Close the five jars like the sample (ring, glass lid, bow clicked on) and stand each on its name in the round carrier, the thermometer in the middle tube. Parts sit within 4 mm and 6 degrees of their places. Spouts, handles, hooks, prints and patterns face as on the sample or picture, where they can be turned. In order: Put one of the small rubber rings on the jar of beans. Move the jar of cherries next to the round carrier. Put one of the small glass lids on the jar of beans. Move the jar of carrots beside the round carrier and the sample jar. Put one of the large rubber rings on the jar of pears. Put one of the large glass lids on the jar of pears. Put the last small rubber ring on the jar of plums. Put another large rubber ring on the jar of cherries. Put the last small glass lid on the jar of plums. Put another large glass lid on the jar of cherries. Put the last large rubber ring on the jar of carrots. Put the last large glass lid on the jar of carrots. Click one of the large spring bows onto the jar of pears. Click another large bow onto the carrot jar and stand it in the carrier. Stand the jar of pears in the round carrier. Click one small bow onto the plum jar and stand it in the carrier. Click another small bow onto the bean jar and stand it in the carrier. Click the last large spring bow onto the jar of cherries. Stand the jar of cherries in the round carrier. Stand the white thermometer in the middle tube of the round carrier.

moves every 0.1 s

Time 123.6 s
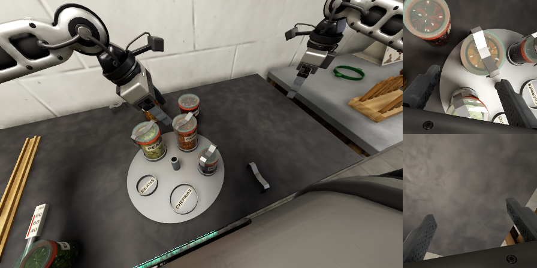C551 R581568355500600500558500581094e616525294 L477566325540591513532500405078e400523273 E480552

L478500517501481500500
L478500517501481500500
L478500516500481501500
L478501516499481501500e496492495
L478500516500481500500
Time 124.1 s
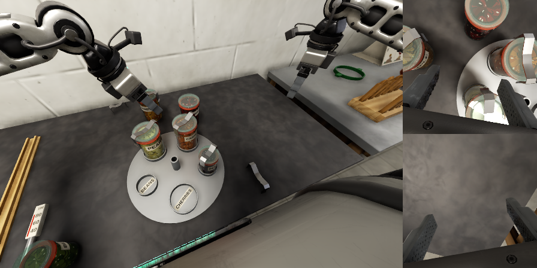C551 R581568355500600500558500581094e616525294 L465566334532591526563500423078e396521269 E480552

L478499516500481500500
L478500516500481500500
L477501516500481500500
L477501516500481501500
L477500516500481501500
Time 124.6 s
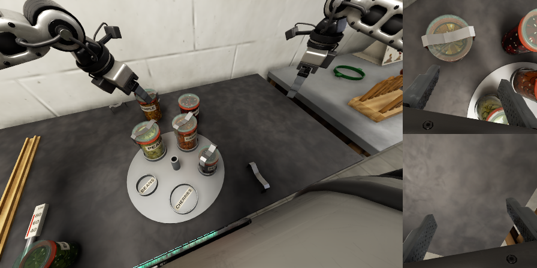C551 R581568355500600500558500581094e616525294 L453566343521591536587500450078e395519268 E480552

L478500515500482500500
L477501515500481500500
L477501515500481500500
L478501515500481500500
L478501515500481500500
